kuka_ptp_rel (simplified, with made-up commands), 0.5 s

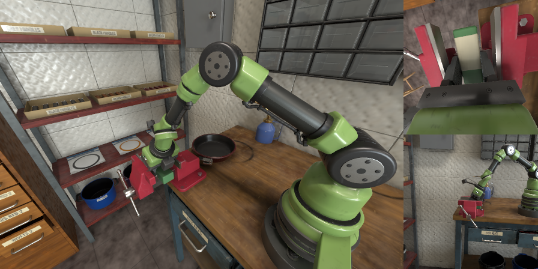R joints -18 55 92 -58 17 -108, 419 101 93, 45 -6 -89, -13 -99 0, 38. Camera 58 310 432, 56 -67 -49, -77 -64 0

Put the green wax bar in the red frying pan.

PTP_REL {A1 3.18, A2 -12.88, A3 0.88, A4 18.07, A5 10.86, A6 -25.44}
GRIP(32.3)
